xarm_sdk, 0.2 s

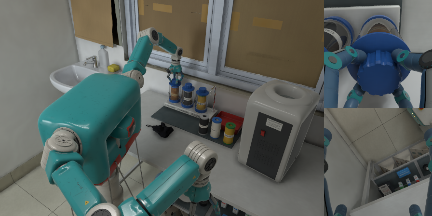R 478 -234 321, 0 0 -100, 0 100 0, 126, tips 0 -73 123, 72 0 123, 0 72 123, -72 0 123. L 112 800 203, 1 1 -100, -88 -47 -2, 42, tips 0 30 122, 27 0 123, 0 -26 123, -28 0 123. Base. Camera 549 -751 1020, -27 79 -54, 95 33 0
right.set_servo_cartesian([478.2, -233.7, 320.8, 180.0, -0.1, -180.0])
right.set_gripper_position(850)
right.move_thumb(0.0, -72.6, 123.2)
right.move_index(72.4, 0.0, 123.3)
right.move_middle(0.0, 72.4, 123.3)
right.move_ring(-72.4, 0.0, 123.3)
left.set_servo_cartesian([111.7, 800.2, 203.3, -179.1, 0.2, -62.0])
left.set_gripper_position(284)
left.move_thumb(0.0, 29.7, 122.4)
left.move_index(27.0, 0.0, 122.7)
left.move_middle(0.0, -25.8, 123.2)
left.move_ring(-27.9, 0.0, 123.2)
base.move(0.0, 0.0, 0.0)

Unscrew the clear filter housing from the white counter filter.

right.set_servo_cartesian([477.8, -233.1, 321.1, 180.0, -0.1, -180.0])
left.set_servo_cartesian([108.9, 800.5, 200.9, -179.2, -0.1, -60.6])
left.set_gripper_position(306)
left.move_thumb(0.0, 31.8, 122.4)
left.move_index(28.6, 0.0, 122.7)
left.move_middle(0.0, -28.3, 123.3)
left.move_ring(-30.5, 0.0, 123.2)
base.move(0.2, 0.0, 0.0)
